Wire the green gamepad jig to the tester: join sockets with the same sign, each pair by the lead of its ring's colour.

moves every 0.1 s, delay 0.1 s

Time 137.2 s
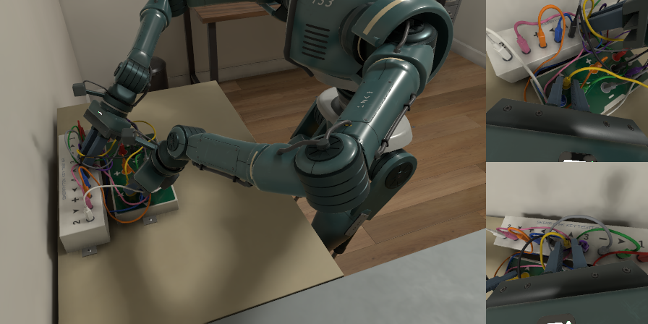C541 R410641415447571454435500576018e452582511 L438648401434571524534499594017e528587341

R512474513501497501500 L515474494498502501500
R513471517502494502500e500478523 L517471492497506500500
R513470523505490503500 L518469490495510500500
R514470527507486503500 L519469489493512500500
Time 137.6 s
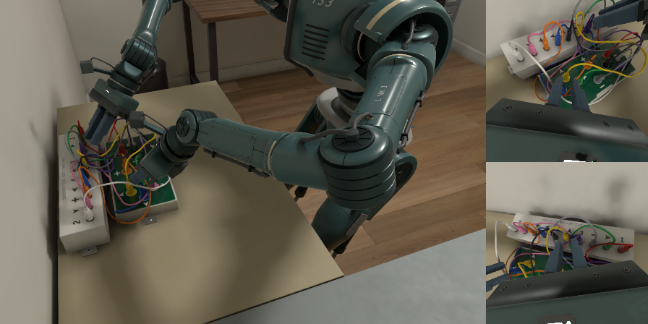C541 R415628424449571452429495570018e453573523 L446634398435572526541504591018e537578335

R514474529507484504500e505486519 L520473489492514500500e521474491
R514481529507484504500e510481535 L520479488492515500500
R514488529507484504500 L520486487492514499500
R514492530507484504500 L520490488492514499500
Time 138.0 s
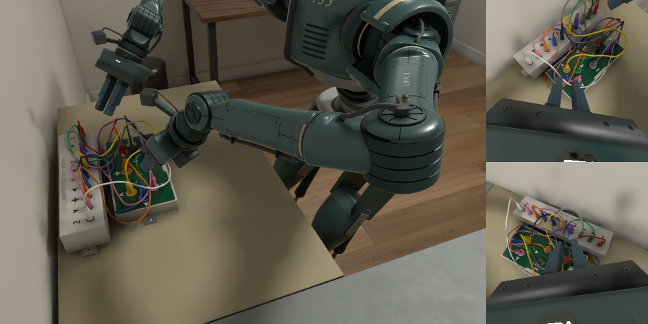C541 R422619437456574449415484550018e457565538 L455625392441575530560515579018e546569332

R514496530507484504500 L520493489493515500500
R514499530507484504500 L520496489493515500500
R514501529508484504500 L519497488492514500500
R514501529508484504500 L519498488492514500500
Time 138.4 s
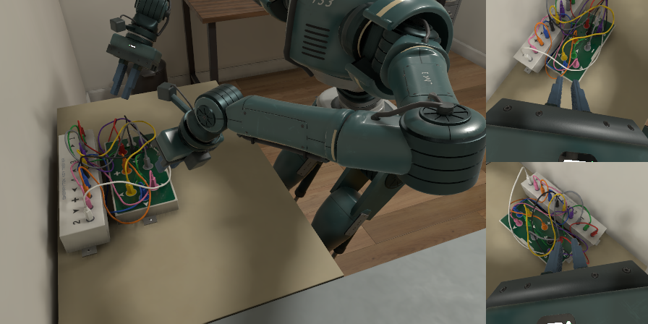C541 R428618450464577448407474525018e463563551 L464622387448579533575523562018e555568329

R514502530507484504500 L520499488493514500500
R514504530507484504500 L520500488493514500500
R514504530508484504500 L520501488492514500500
R514504530508484504500 L520501487492514499500
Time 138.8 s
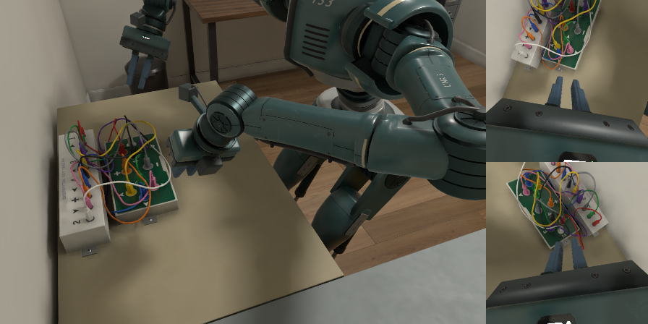C541 R435620463472581449406467499018e471565563 L473622382455583534586529542018e563569328

R514504530507484504500 L520501487492514499500
R514505530507484504500 L519501488492514500500
R513505531508484504500 L519501488492514500500
R513504529508485504500 L519500488493513500500
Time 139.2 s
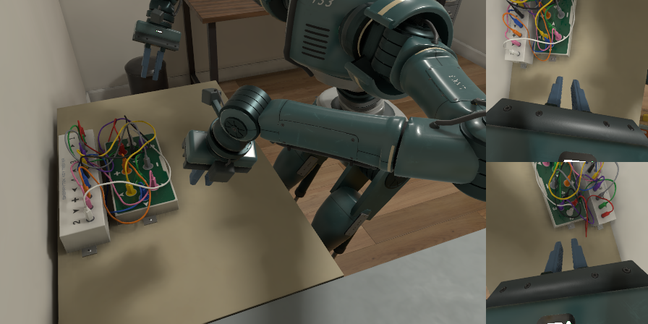C541 R441622477479585452412462473018e480568572 L481623376463587532593533519018e570570328

R510503523506488503500 L515500490495510500500
R507502516504492502500 L510501493496507500500
R503501508502495501500 L505501496498504499500
hold
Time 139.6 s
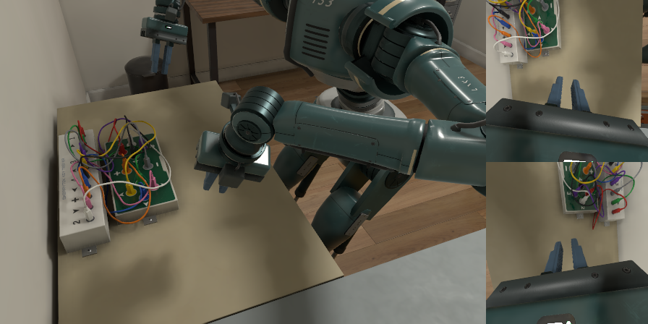C541 R444623484482587455417461459018e486570577 L486623373466589531594533506018e574571328

R500500500 L500500500500500500500
hold
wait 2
L500501500
hold
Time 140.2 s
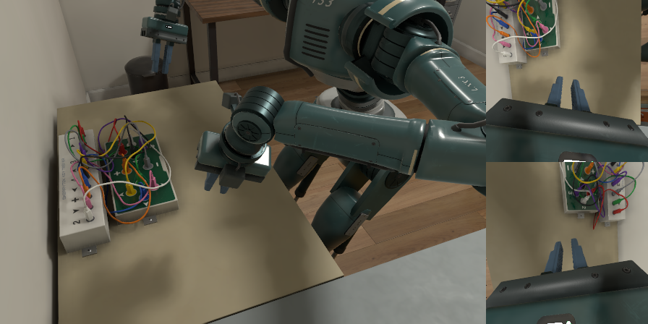C541 R444623484482587455418462458018e486570577 L486623373467589531594533506018e575571328

hold
hold
hold
hold
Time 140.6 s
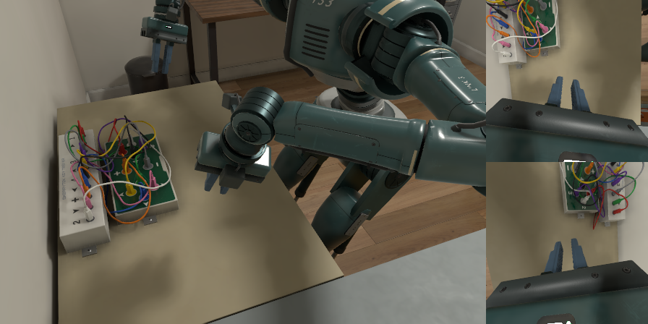C541 R444623484482587455418462458018e486570577 L486623373467589531594533506018e575571328

hold
hold
hold
hold
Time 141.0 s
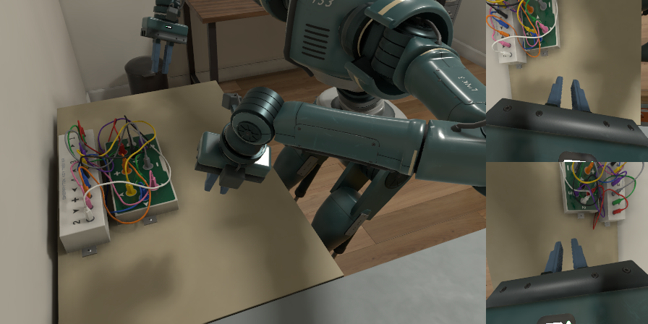C541 R444623484482587455418462458018e486570577 L486623373467589531594533506018e575571328

done
